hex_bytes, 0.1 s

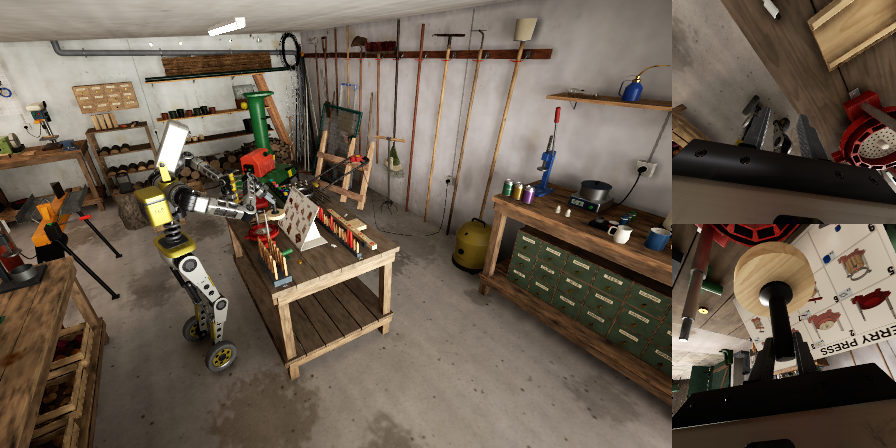R -439 845 1871, 65 76 1, -1 -1 100, 25. L -782 964 2025, 0 100 -1, 95 0 -30, 38. Base. Camera 1878, -2 48 88, 100 5 0

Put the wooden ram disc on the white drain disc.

9368187E88097FF80AFF6800800800800800800A6D800800800
